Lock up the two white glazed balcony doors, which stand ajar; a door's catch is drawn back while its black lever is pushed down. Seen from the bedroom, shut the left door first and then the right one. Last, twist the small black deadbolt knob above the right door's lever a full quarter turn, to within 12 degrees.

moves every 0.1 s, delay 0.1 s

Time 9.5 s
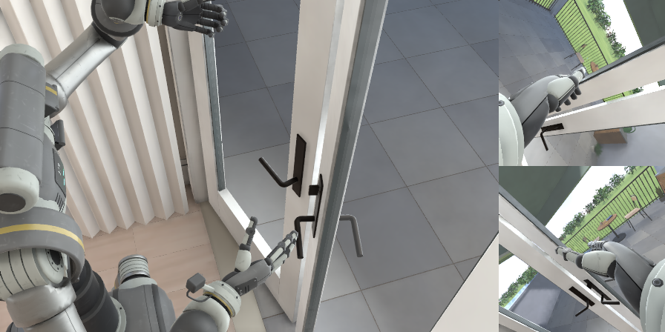C551 R501694367495506600600500505039t565567574i522616587m503622592r487613590l470597579e437756302 L483656468580501440445462426000t554420567i519432588m504429594r489434589l473442577e408703524

Rt485518489m500505495r499508493l496506493
Rt493504499i499494504m501499500r499504496l499501498
Rt500499502i498475510m501482510r500491506l500497502
Rt503497503i498459505m501460511r502470513l502484508
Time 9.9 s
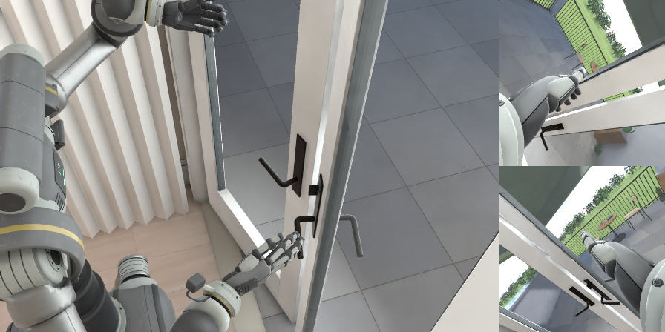C551 R501694367495506600600500505017t550585564i521609593m504621592r485618585l468599577e437756302 L483656468580501440445462426000t554420567i519432588m504429594r489434589l473442577e408703524

Rt503496503i498461497m500452503r503458507l504469506
Ri499478493r503461498l505465499
Rt503498501r502474494l503475493
Rt502498501i500496497m500494497
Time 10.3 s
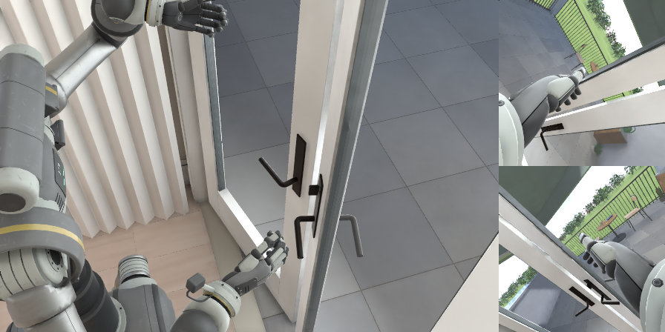C551 R501694367495506600600500505000t553581567i519570590m504574595r489571590l473562580e436756302 L483656468580501440445462426000t554420567i519432588m504429594r489434589l473442577e408703524

Rr500495498l500496497
R500501500500500502500 L500501500499500501500
R501504501500500507500 L500507501496500504500
R502509503500499514500 L501515503492499508500
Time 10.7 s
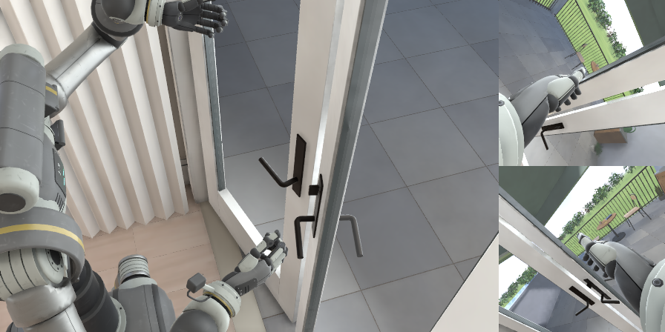C551 R501695367495506600600505505000t554580567i519568588m504571594r489566588l473558577e436755301 L483658468580502440446459427000t554420567i519432588m504429594r489434589l473442577e408704524

R502515506501498524500 L502526505487499514500
R502520508502498533500 L503535506482499520500
R502524509503499539500 L503543507477498525500
R502526510503500542500 L502548506474497527500
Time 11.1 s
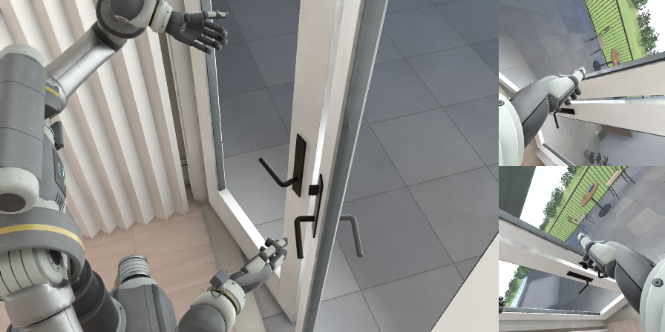C551 R501703370490500600587549508000t554580567i519568588m504571594r489566588l473558577e437749296 L484672470580508440464428441000t554420567i519432588m504429594r489434589l473442577e406708524

R501527511503501544500 L502549505472496528500
R500527511504503544500 L502549505470495528500
R499526510505505543500 L502548504470494527500
R499525511506506543500 L502546503470493526500
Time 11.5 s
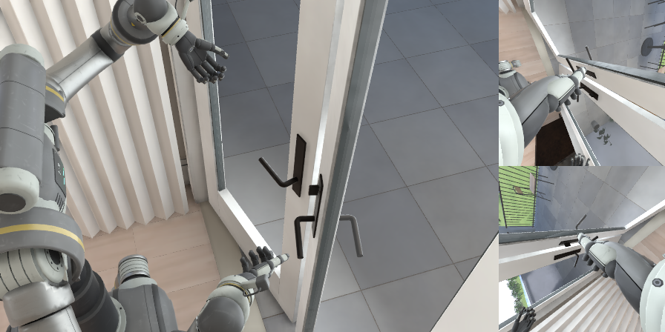C551 R502714375498490599539592510000t554580567i519568588m504571594r489566588l473558577e439743293 L485694472580514441503402480000t554420567i519432588m504429594r489434589l473442577e403717524

R499524511507507543500e505501503 L502544502469491524500
R499524512507508543500e504504505 L502543502468490523500
R498523513507509542500e502505505 L502542501468489522500
R498522513508510542500 L502540499468488521500
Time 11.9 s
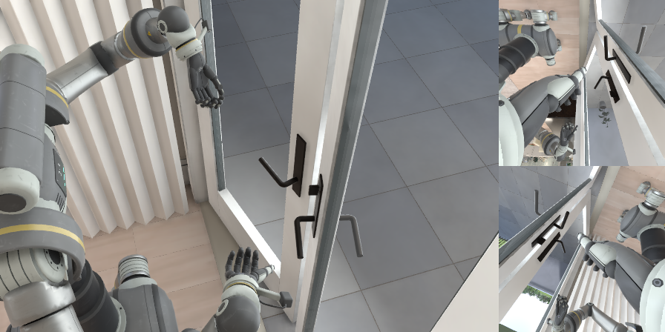C551 R502724380518485597477595519000t554580567i519568588m504571594r489566588l473558577e441744295 L486713473583515447535412531000t554420567i519432588m504429594r489434589l473442577e397728523

R499522513509511542500 L503539498467487520500
R501522514509512541500 L504538498467486519500
R501521516510513540500 L503537498467485518500
R501521516511514540500 L503535498467484517500
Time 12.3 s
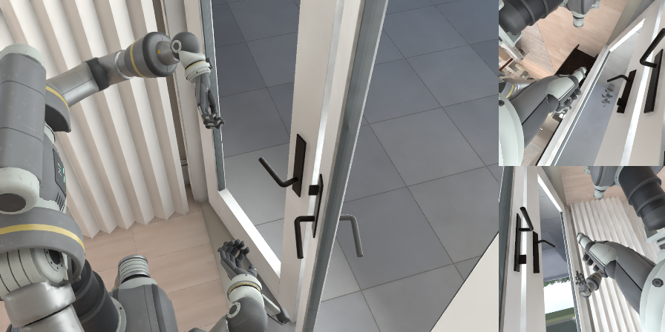C551 R502734386543492590431561538000t554580567i519568588m504571594r489566588l473558577e440749297 L487730473589515458544451576000t554420567i519432588m504429594r489434589l473442577e389740520

R501521516512515540500 L503533497467483515500
R502521517513516539500 L504532496467482514500
R503521518514516538500 L505532496467481514500
R504521519516517537500 L505531496467480513500
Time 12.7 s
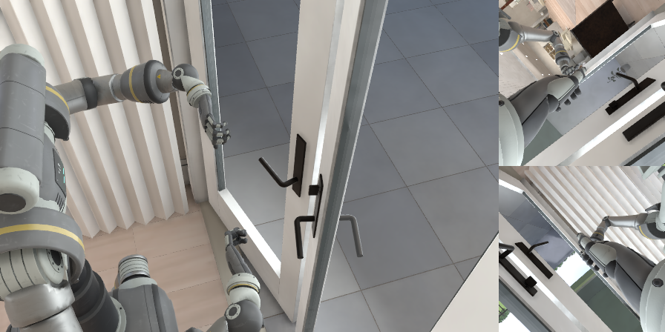C551 R504744393563509577422505563000t554580567i519568588m504571594r489566588l473558577e435755301 L489744472595518475525505597000t554420567i519432588m504429594r489434589l473442577e380753513

R504522519517518536500e484521513 L504529497467479512500
R504523519518519535500 L504529497467479511500
R505525519519520534500 L504528497468478510500
R506526518520521533500 L505527497468478510500
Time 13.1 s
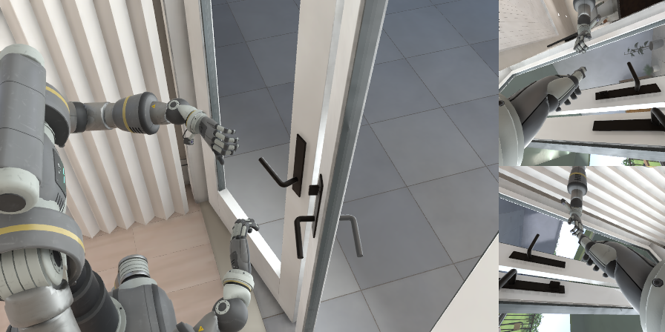C551 R506755402573528562455451575000t554580567i519568588m504571594r489566588l473558577e429764306 L491757471596527495489553584000t554420567i519432588m504429594r489434589l473442577e371765501

R506527517521521531500 L505526497468477510500
R507527517522522529500 L505526498468476510500
R507528516522523527500 L505525499469476509500
R508527515521525525500 L506524500469476510500
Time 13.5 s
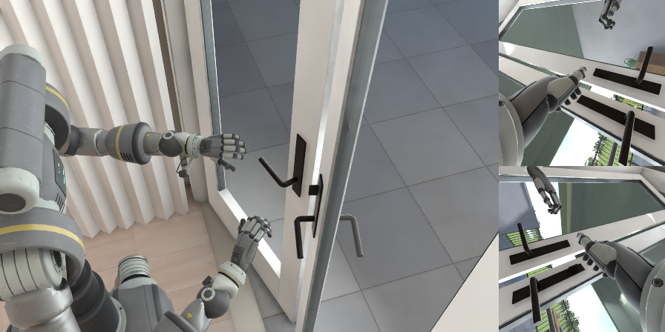C551 R509767409574544550508420559000t554580567i519568588m504571594r489566588l473558577e426769312 L494769471590542511457581540000t554420567i519432588m504429594r489434589l473442577e367774488

R509527516520527525500 L507524501469476511500e506512477
R510526516519528525500 L508523503470476511500e511512475
R510524515516527524500 L508520503473478511500e514511474
R510520513512524522500 L508517502478482510500e515509477
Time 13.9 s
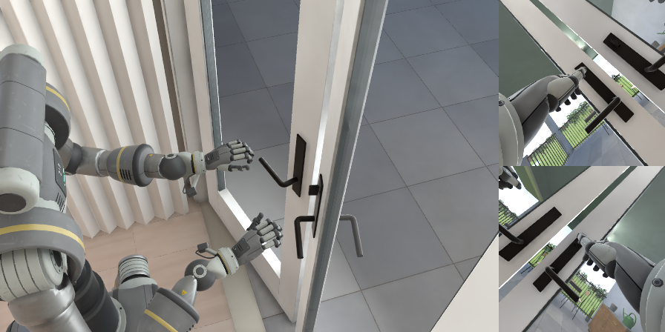C551 R513779415571561535557421522000t554580567i519568588m504571594r489566588l473558577e423778330 L496780472576562516440578484000t554420567i519432588m504429594r489434589l473442577e372779477

R508514510508518517500 L506512502484487507500e513506483
R506509506504512511500 L504507502489491505500
R503503502502506505500 L502503502495495503500
hold
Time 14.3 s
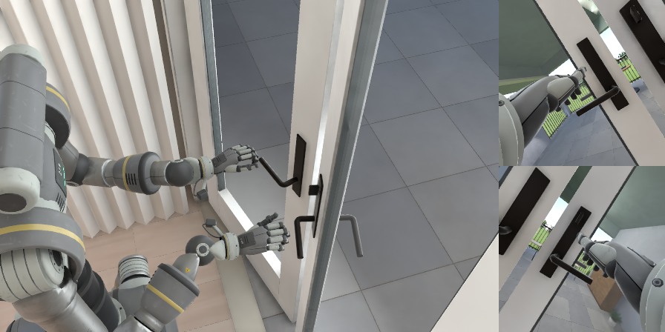C551 R515784418565571527573432504000t554580567i519568588m504571594r489566588l473558577e423781342 L498784473569571515438568461000t554420567i519432588m504429594r489434589l473442577e376781472

hold
L500499500
hold
R500500500
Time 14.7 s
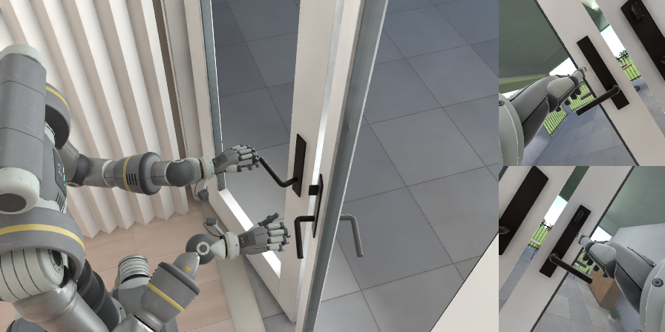C551 R515784418565571527573432503000t554580567i519568588m504571594r489566588l473558577e423781342 L498784473569571515438568462000t554420567i519432588m504429594r489434589l473442577e376781472

L500499500
hold
hold
L501500500
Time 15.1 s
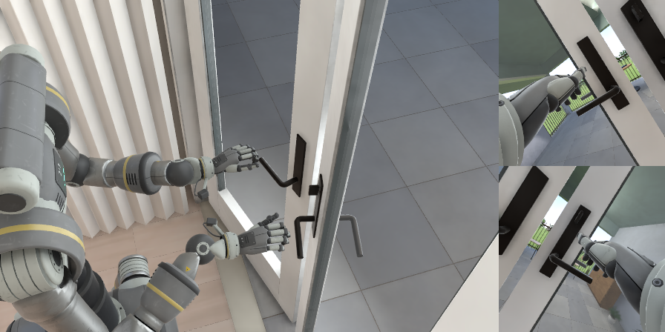C551 R515784418565571527573432504000t554580567i519568588m504571594r489566588l473558577e423781342 L498784473569571515438568462000t554420567i519432588m504429594r489434589l473442577e376781472

L505500501
L510500502
L517500503
L524503504500501500500
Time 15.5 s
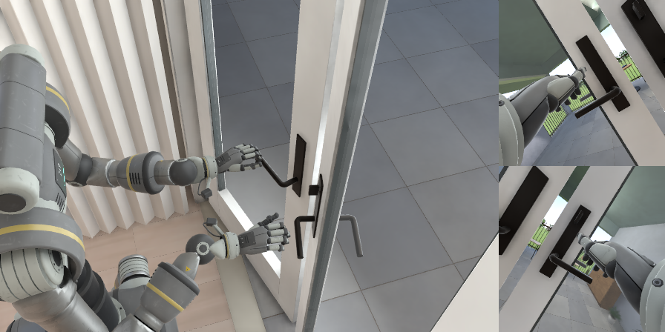C551 R515784418565571527573432504000t554580567i519568588m504571594r489566588l473558577e423781342 L502783474569571515438568462000t554420567i519432588m504429594r489434589l473442577e380781472

L529511506
L530519507500501500500
L521524506e517498494
L510525504e508499497
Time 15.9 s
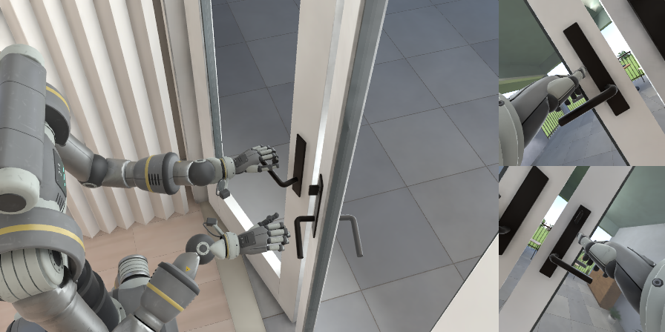C551 R515784418565571527573432504000t554580567i519568588m504571594r489566588l473558577e423781342 L513789476569571514437568463000t554420567i519432588m504429594r489434589l473442577e389780470

L503520502e503499499
L501513500e501500500
hold
L500502500
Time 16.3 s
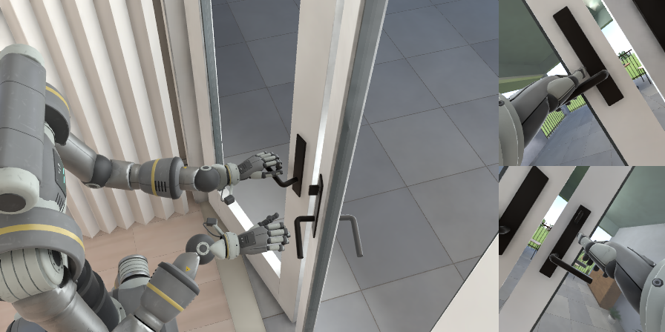C551 R515784418565571527573432504000t554580567i519568588m504571594r489566588l473558577e423781342 L515797477569571514437568463000t554420567i519432588m504429594r489434589l473442577e391780469

hold
hold
L500501500498501499500i500504498m500505498r501504498l501504498
L500503499496501498500i500511494m500512493r501511494l502509494
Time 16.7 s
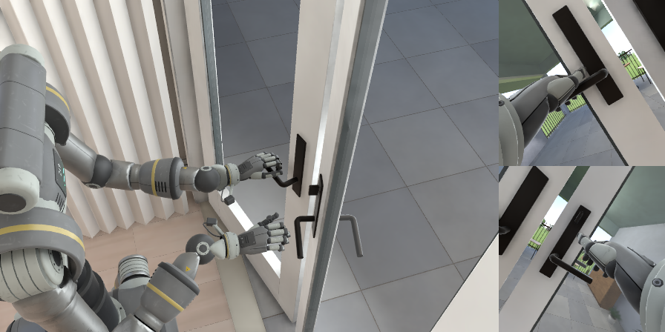C551 R515784418565571527573432504000t554580567i519568588m504571594r489566588l473558577e423781342 L515797477570571513438568462000t554420567i519433588m504430593r489435588l473443576e391780469

L500505498494500497500r501511493e499501495
L500506497492500495500i499510493m500510492r500510493l500498501e499501496
L498507495489500493500i499508492m500509492r500509492e496502493
L495509493486501492500i500499500m500509491r500508491e492504489
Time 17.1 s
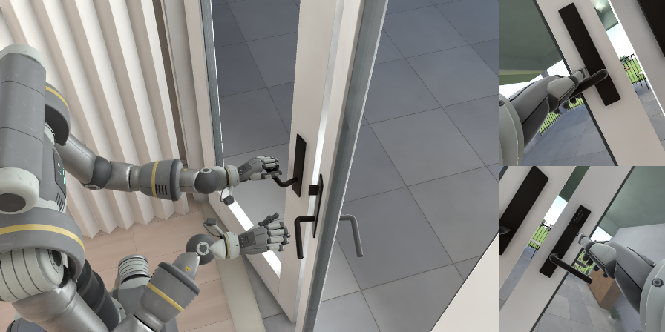C551 R515784418565571527573432504000t554580567i519568588m504571594r489566588l473558577e423781342 L515799476573568507441568456000t554420567i519445581m504443585r489447581l475447574e391780468

L488508489485503491500m500507491r500507491e486506486
L480509486484504491500m500506491r500505491e479507485
L472508483484505491500m500506490r501500501e472506492
L465507480485507492500i500502498m500501499r500500499l500503498e466502508
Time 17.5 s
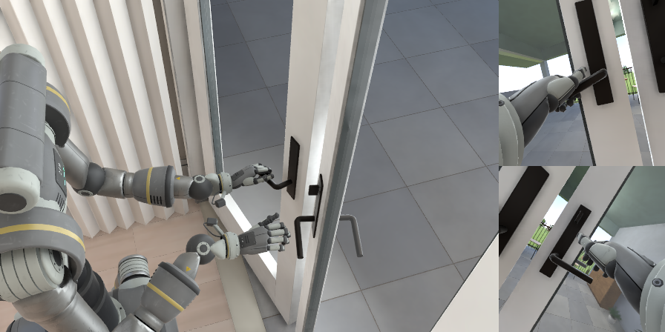C551 R515784418565571527573432504000t554580567i519568588m504571594r489566588l473558577e423781342 L509803470582556487447563443000t554420567i519442583m504453573r490454570l474443575e383782464

L460505478486508493500t499499500i500503498m500501499r500501499l500504497e464497523
L458504480487507493500t498499499i500504497m500501498r500501498
L462503484490507495500t497498499i500504497r500502498l500503498
L467502487493507496500i500505496m500502497r500502497l500504498
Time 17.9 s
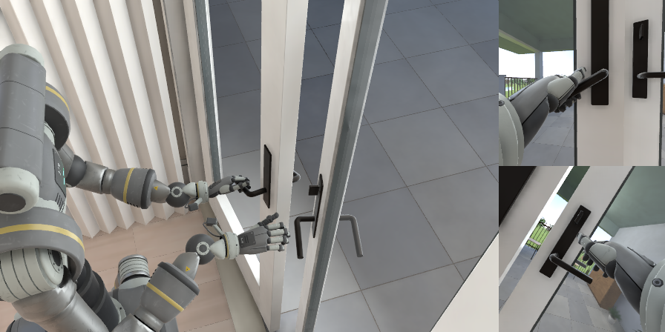C551 R515784418565571527573432504000t554580567i519568588m504571594r489566588l473558577e423781342 L492804462583546469446558439000t552418567i519446581m504454570r490454570l474446572e368780474

L473501490495506498500t496498499i500504496m500501497
L479501492497505499500i500504496m500501497r500501497l501503498
L485501494i500503497m500501497r500501497
L490501496499503499500t497499500i500503497m500501497
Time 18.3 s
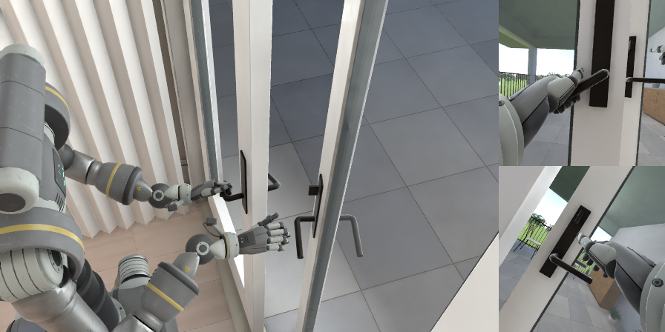C551 R515784418565571527573432504000t554580567i519568588m504571594r489566588l473558577e423781342 L482804459582544463443556440000t548417566i519451577m504457567r490456566l474449570e361777481

L493501496i500503497m500501497r500501497
L494500496499502500500m500501497l500501499
L493501496499502500500i500502497m500501497r500501497
L492501497500502500500i500502497m500501497
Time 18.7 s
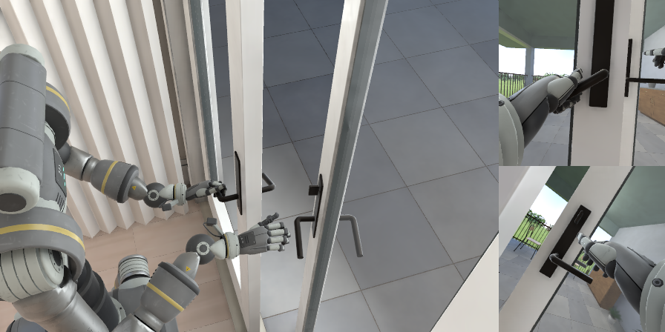C551 R515784418565571527573432504000t554580567i519568588m504571594r489566588l473558577e423781342 L480804459581544461442557442000t546416566i519453575m504458564r490457564l475449570e359776483

L492499499504501501500m500501497r500501497l500502499e495497504
L492497501508500502500i499502497m500501497
L491495503512499503500m500500497r500501497
L491494504516499504500m500500497l500501499
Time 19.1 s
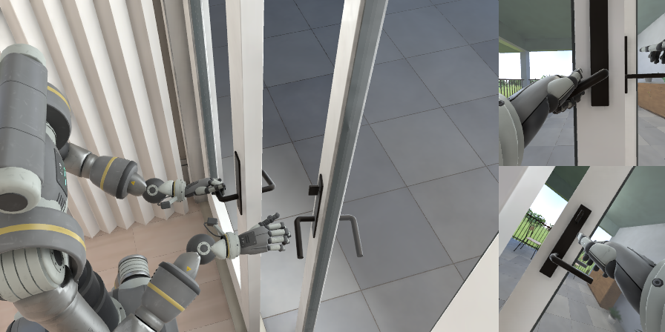C551 R516784418565571527573432504000t554580567i519568588m504571594r489566588l473558577e423781342 L479803461578552466438561451000t546416566i520454575m504459561r490458561l475450569e357775483

L491492504517499504500m500500497r500500497l500501499e485502487
L491490504518499503500m500500497e492495508
L492489503518499503500m500500497l500501499
L492489503518499503500m500500497r500500498
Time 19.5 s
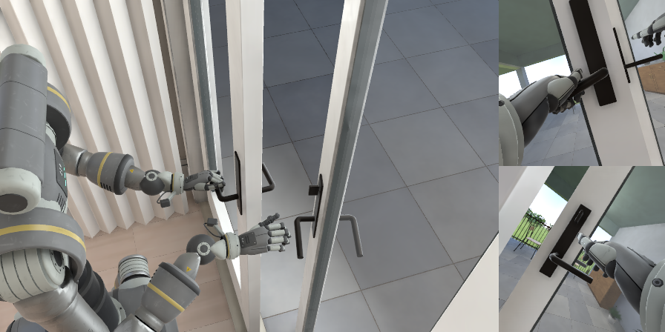C551 R516784418565571527573432504000t554580567i519568588m504571594r489566588l473558577e423781342 L478800464573566482432566468000t546416566i520454575m504458560r490458559l475451568e356773487

L492490501515500502500i499502497m500500497l500501499
L492492500511500502500r500500498
L492494499507500501500m500500497
L493496498504499499500i500502497r500500498l500501499
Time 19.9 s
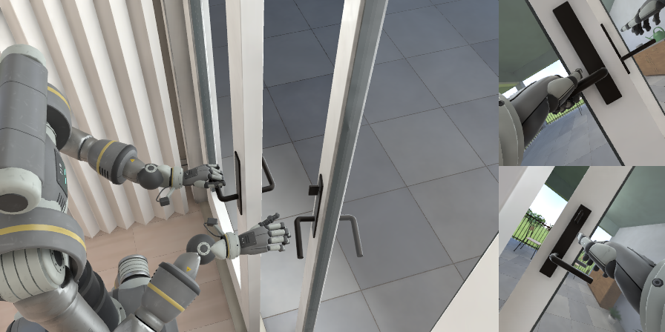C551 R516784418565571527573432504000t554580567i519568588m504571594r489566588l473558577e423781342 L477798466569572493428567480000t546416566i518455573m504458559r490457559l475451567e358768495

L494497498502499498500i500502497
Li500502497
Li500502497l500501499
Li500502497r500500498
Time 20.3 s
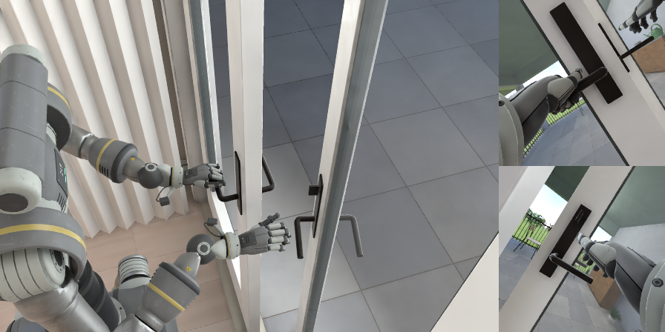C551 R516784418565571527573432504000t554580567i519568588m504571594r489566588l473558577e423781342 L477798466569573495428567482000t546416566i519457571m504458559r490458559l475452566e359768496

hold
R500499500 L495498498t502501500i500498503m500500506r500500506l500499502
R503499500 L496497498t505502501i500487512m500489525r500492521l499495508
R506499501 L496495498t507503501i501480514m500478530r499480528l499494509
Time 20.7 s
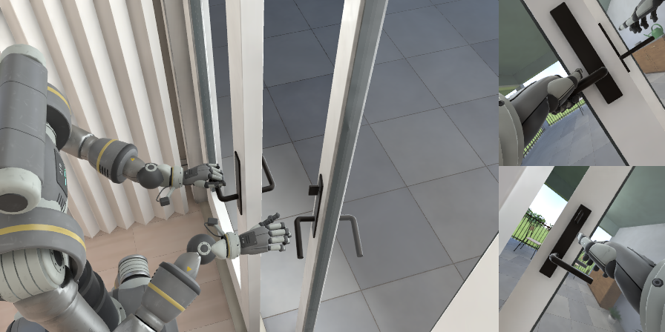C551 R516784418565571527573432504000t554580567i519568588m504571594r489566588l473558577e423781342 L477798466569572495428567482000t548417566i518454576m504458568r490458566l475451569e358768496

R510499501 L499492499t506503501i501481511m500471526r499480521l499493506
R514501501 L501488500i501486506m500479512r499487509l499494504
R517502502 L498484500i501487503r500491503l499496502
R519505503 L491477500i500495501r500495502l499498502e497487515
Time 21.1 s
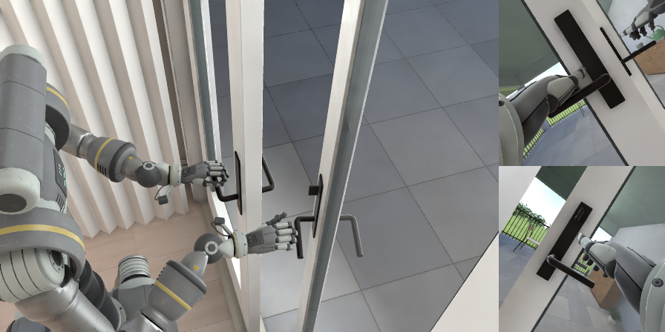C551 R522784419565571527573432504000t554580567i519568588m504571594r489566588l473558577e427780344 L476793466570571495429568481000t554420567i520433588m504430593r489438587l474443576e358766498

R520508502 L484473501i500499500l500499500e492482519
R518513501500501500500 L474476504i500503500e481478518
R515517501 L465481508i500502500l500501500e471474516
R510518501 L461487512l500501500e466470515
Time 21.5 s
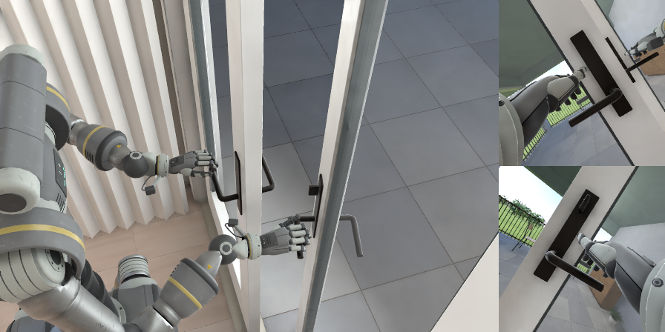C551 R530790420566571526573432503000t554580567i519568588m504571594r489566588l473558577e431779348 L465782468570571495429568481000t554420567i520432588m504430593r489434589l473442576e350757505

R506517501e505498501 L462492515e466468513
R503515500e506497497 L466496515e471469510
R501512499l501499499e504498497 L472498513e477472508
R500508500 L480498510e484479505
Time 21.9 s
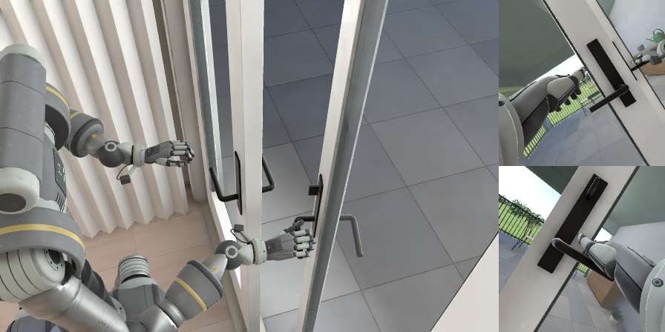C551 R532796420566571526573432503000t554580567i519568588m504571594r489566588l473558577e433778349 L450780474570571495429568481000t554420567i520432588m504430593r489434589l473443577e337743510

R500505500 L487499506e491486503
R500503500 L494500503
hold
hold
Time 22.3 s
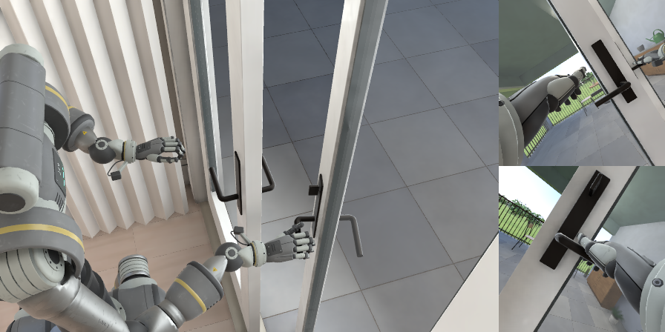C551 R532797420566571526573431503000t554580567i519568588m504571594r489566588l474558576e433778349 L446780475570571495429568481000t554420567i520432588m504430593r489434589l473443577e335739511

Rl499500501
hold
hold
hold
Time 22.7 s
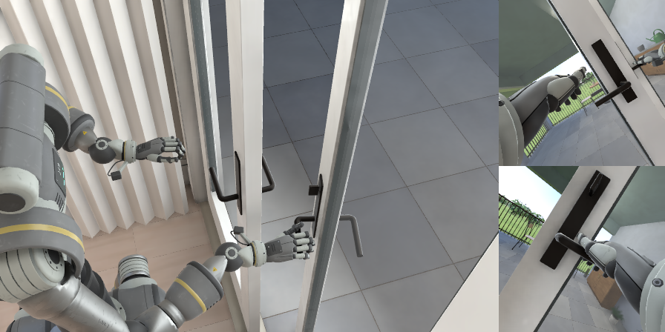C551 R532797420566571526573432503000t554580567i519568588m504571594r489566588l473558577e433778349 L446780475570571496429568481000t554420567i520432588m504430593r489434589l473443577e335739511

hold
L500501500
hold
Rl500499499
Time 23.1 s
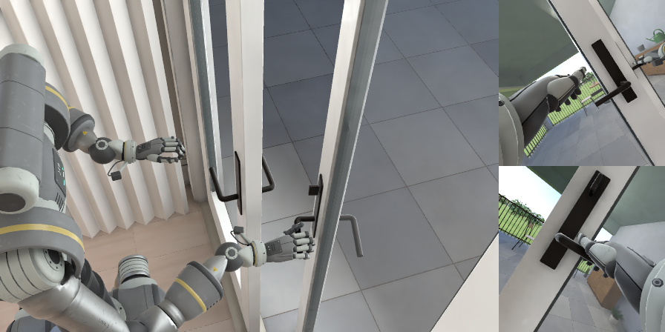C551 R532797420566571526573432503000t554580567i519568588m504571594r489566588l473558577e433778349 L446780475570571496429568481000t554420567i520432588m504430593r489434589l473443577e335739511

hold
R500501500501500500500i500492496m500491495r500491496
R500502500503500500500i500489494m500488493r501488494
R500503501506500500500i500489494m500489493r501489493
